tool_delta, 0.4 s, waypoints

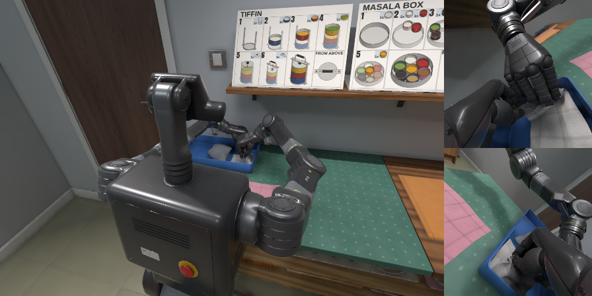R 57 657 915, -13 99 11, -98 -14 13, 0, tips 13 40 124, 19 52 126, 3 49 125, -13 47 122, -27 49 110. L 73 655 995, 33 94 -5, -94 33 3, 0, tips 14 -39 125, 19 -54 126, 3 -52 125, -13 -47 121, -27 -49 109. Base. Camera 1509, -4 55 83, 100 7 0

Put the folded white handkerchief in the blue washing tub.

R499531527515502495500t504524490i501483493m501495497r500501500l500500500 L493540511493501501500t503476490i500515494m501505498r500499500 B500500500
